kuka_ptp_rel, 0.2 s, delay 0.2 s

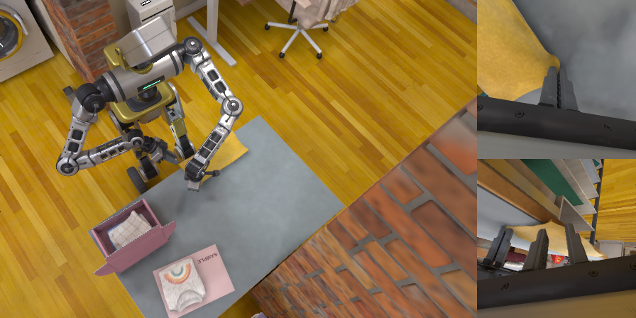R joints 19 45 -65 141 12 -64 5, 305 -37 25, 49 52 -70, -87 36 -35, 25. L joints 77 5 -92 72 81 -87 -65, 454 -17 14, -5 5 -100, 73 -68 -7, 2. Torso joints 435. Base. Camera 964 -306 1546, -30 30 -90, 57 81 8

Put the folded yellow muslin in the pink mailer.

R: PTP_REL {A1 -3.37, A2 -1.29, A3 4.45, A4 -0.51, A5 2.79, A6 0.29, A7 12.01}
R: GRIP(32.0)
L: GRIP(0.0)
